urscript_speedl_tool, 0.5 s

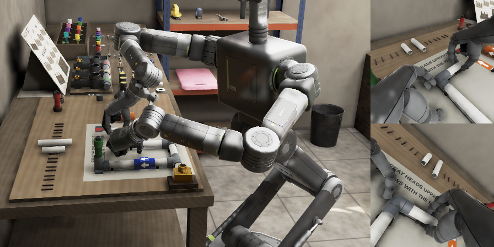R -209 678 1540, 0 100 0, -99 0 -14, 15, tips 13 31 124, 24 61 125, 7 62 125, -10 43 56, -22 42 51. L -160 680 1422, 11 82 56, 98 0 -19, 51, tips 14 -13 124, 24 -79 125, 7 -80 125, -10 -40 66, -22 -39 59. Base. Camera 1571, 1 38 92, 100 -2 0

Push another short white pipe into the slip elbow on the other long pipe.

speedl(in_tool([-0.001, 0.000, 0.001, 0.00, -0.01, -0.01]), a=5) # right
rq_move(208) # right
set_thumb([-0.006, -0.037, 0.011]) # right
set_index([0.002, 0.017, 0.005]) # right
set_middle([0.001, 0.020, 0.008]) # right
set_ring([0.000, 0.000, 0.000]) # right
set_little([0.000, 0.000, 0.000]) # right
speedl(in_tool([-0.001, -0.001, 0.000, 0.00, 0.00, 0.00]), a=5) # left
rq_move(115) # left
set_thumb([0.000, 0.000, 0.000]) # left
set_index([0.002, -0.002, 0.002]) # left
set_middle([0.000, 0.000, 0.000]) # left
set_ring([0.000, 0.000, 0.000]) # left
set_little([0.000, 0.000, 0.000]) # left
set_base([0.000, 0.000, 0.000])
